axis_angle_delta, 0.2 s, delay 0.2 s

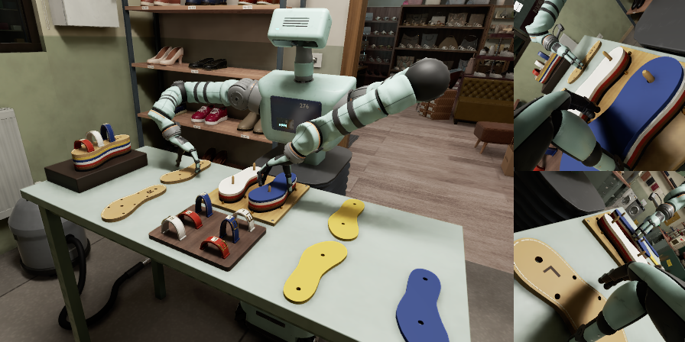R 348 -307 29, 4 1 -100, -2 100 1, 80, tips 13 -7 104, 17 86 105, 3 86 105. L 363 49 54, 7 -1 -100, -1 100 -1, 79, tips 13 7 104, 17 -85 105, 4 -85 105. Base. Camera 1150 412 473, -81 -44 -40, -49 87 3

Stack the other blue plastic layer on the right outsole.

right position: -0.1 -2.9 0.1; rotation: -1.00 -0.05 -0.04 0.2; thumb: 0.0 0.0 0.0; index: 0.0 0.0 0.0; middle: 0.0 0.0 0.0
left position: -0.2 -2.8 0.0; rotation: -0.93 -0.37 0.09 0.2; gripper: 8.0; thumb: 0.0 0.0 0.0; index: 0.0 0.0 0.0
base: 0.1 2.8 0.0
